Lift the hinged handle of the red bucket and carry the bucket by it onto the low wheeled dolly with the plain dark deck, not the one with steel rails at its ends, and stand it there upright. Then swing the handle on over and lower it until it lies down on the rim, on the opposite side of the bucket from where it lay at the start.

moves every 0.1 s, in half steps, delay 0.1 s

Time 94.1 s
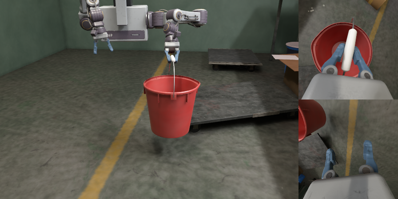C524 R446576590513599490402512483072e412484637 L536582563503574433400500495013e574537632

B437545524
B437545523
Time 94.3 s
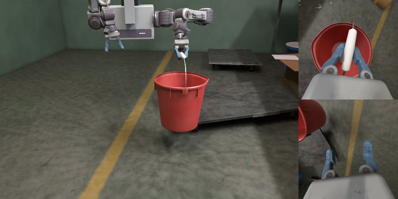C524 R459576603514599491403512480072e423484648 L550582578506574433400500492013e585537649

B437545523
B438545523
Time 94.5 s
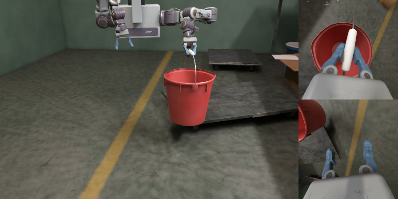C524 R467576612514599491403512478072e433484660 L559582590507574433401500489013e595537666

B439544523
B441542522
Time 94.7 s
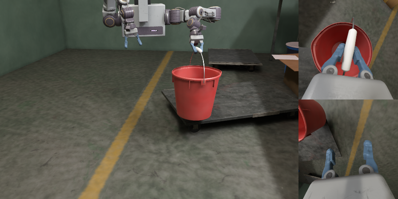C524 R479576625514599492404512474072e443484672 L571582606510574433401500486013e604537683

B443540521
B446539520
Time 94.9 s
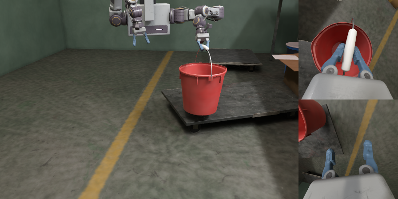C524 R489576638514599492405512472072e451484683 L582582622512574434401500483013e613537699

B449538520
B452535519
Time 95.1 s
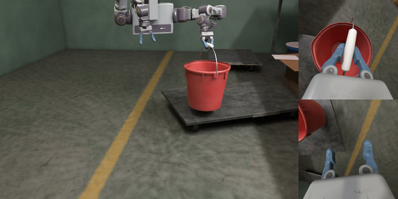C524 R500576652515599492406512468072e459484693 L594582639514574434402500479013e620537714

B455533517
B458530515
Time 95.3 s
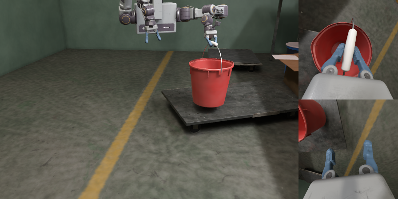C524 R508576662515599493407512466072e466484703 L602582651516574434403500477013e626537727

B462528514
B466525513
